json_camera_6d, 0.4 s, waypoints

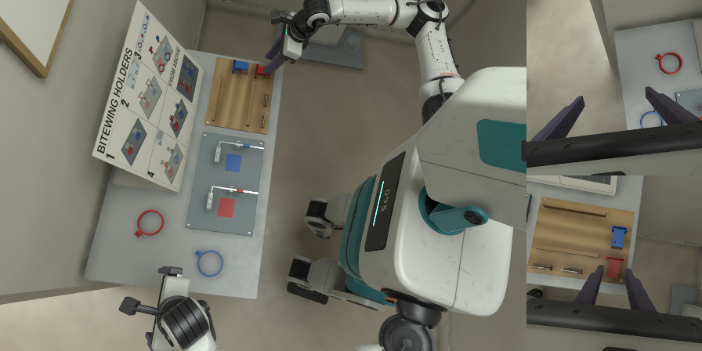R 19 -357 1046, -44 21 87, 12 -95 29, 45. L -241 291 753, -45 21 87, 11 -95 29, 128. Base. Camera 960, 11 -28 -95
{"right": {"position": [0.019, -0.357, 1.046], "rotation": [-0.889, -0.228, -0.398, 0.116, -0.951, 0.286], "gripper": 0.045}, "left": {"position": [-0.241, 0.291, 0.753], "rotation": [-0.887, -0.228, -0.402, 0.114, -0.951, 0.288], "gripper": 0.128}, "base": [0.000, 0.000, 0.000]}

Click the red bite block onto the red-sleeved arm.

{"right": {"position": [0.015, -0.349, 1.073], "rotation": [-0.889, -0.228, -0.397, 0.117, -0.952, 0.284], "gripper": 0.045}, "left": {"position": [-0.241, 0.291, 0.753], "rotation": [-0.887, -0.228, -0.402, 0.114, -0.951, 0.288], "gripper": 0.128}, "base": [0.000, 0.000, 0.000]}
